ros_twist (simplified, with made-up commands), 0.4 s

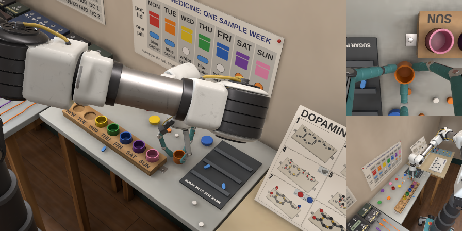R 422 -313 824, 0 0 -100, 64 77 0, 32, tips 0 -21 198, 20 11 199, -20 11 199. Base. Camera -352 -718 1805, 64 36 -68, 51 -86 2

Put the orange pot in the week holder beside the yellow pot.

twist: {linear: {x: 0.000, y: 0.033, z: 0.098}, angular: {x: 0.00, y: 0.00, z: 0.00}}
gripper: {position: 0.017}
thumb: {thumb_x: 0.000, thumb_y: -0.002, thumb_z: 0.000}
index: {index_x: 0.000, index_y: 0.000, index_z: 0.000}
middle: {middle_x: 0.000, middle_y: 0.000, middle_z: 0.000}
cmd_vel: {linear: {x: 0.000, y: 0.000}, angular: {z: 0.000}}
